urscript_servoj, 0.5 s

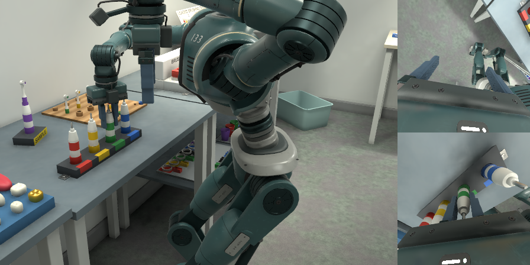R joints 84 34 -89 116 -96 90 140, 377 -90 886, 0 0 -100, -84 -54 0, 27. L joints 32 121 4 127 135 -101 33, 233 345 1138, 0 0 -100, 0 -100 0, 110. Torso joints 350. Base. Camera 200 1117 1381, -7 -91 -40, -100 8 1
servoj([1.4626, 0.5893, -1.5562, 2.0256, -1.6711, 1.5679, 2.4375]) # right
rq_move(193) # right
servoj([0.5527, 2.1117, 0.0683, 2.2109, 2.3575, -1.7701, 0.5841]) # left
rq_move(0) # left
set_torso([0.350])
set_base([0.000, 0.000, 0.0000])

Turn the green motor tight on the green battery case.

servoj([1.4627, 0.5883, -1.5515, 2.0265, -1.6698, 1.5744, 2.9184]) # right
rq_move(209) # right
servoj([0.5504, 2.1143, 0.0729, 2.2068, 2.3610, -1.7726, 0.5823]) # left
set_torso([0.349])
set_base([0.000, 0.000, -0.0001])
